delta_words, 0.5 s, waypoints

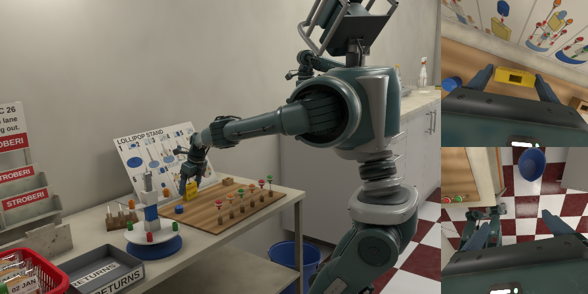R 345 247 1610, 0 100 0, 53 0 85, 110. L -153 512 1449, -27 94 19, 56 -1 83, 86. Base. Camera 565, -1 24 97, 100 6 0

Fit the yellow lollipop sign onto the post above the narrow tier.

L right 0 close 23 B500500500
